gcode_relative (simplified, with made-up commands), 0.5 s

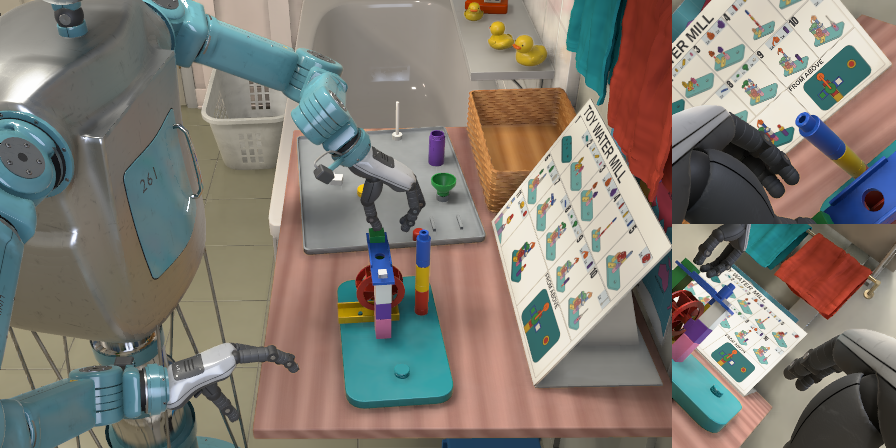R 310 -206 99, 60 30 -74, 66 34 67, 96, tips 15 -12 123, 21 106 124, 4 106 125. L 457 103 174, 0 0 -100, -97 -22 0, 29, tips 15 -25 124, 21 -69 126, 4 -69 125. Base. Camera 578 -925 930, -16 79 -59, 98 18 -4

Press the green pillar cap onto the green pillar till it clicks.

T2 G91 G1 X-0.7 Y2.1 Z-28.3 A1.1 B1.3 C0.0 S29.2
